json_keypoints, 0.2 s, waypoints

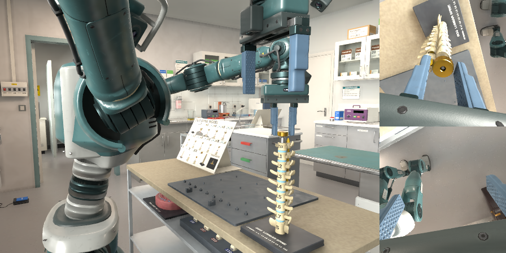R 257 -384 1255, 0 0 -100, 0 -100 0, 110. L 461 -163 1151, 0 0 -100, -92 39 0, 32. Base. Camera 3 -739 1233, 32 94 -10, 95 -32 -1
{"right": {"points": [257.3, -384.1, 1375.2, 257.4, -319.1, 1255.2, 257.4, -449.1, 1255.2]}, "left": {"points": [460.9, -162.6, 1270.8, 436.8, -152.5, 1150.8, 485.1, -172.7, 1150.8]}, "base": [0.0, 0.0, 0.000]}

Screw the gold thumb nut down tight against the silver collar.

{"right": {"points": [257.5, -383.9, 1375.5, 257.5, -318.9, 1255.5, 257.6, -448.9, 1255.5]}, "left": {"points": [461.8, -162.1, 1270.8, 435.7, -164.0, 1150.8, 487.9, -160.1, 1150.8]}, "base": [-0.1, 0.0, 0.000]}
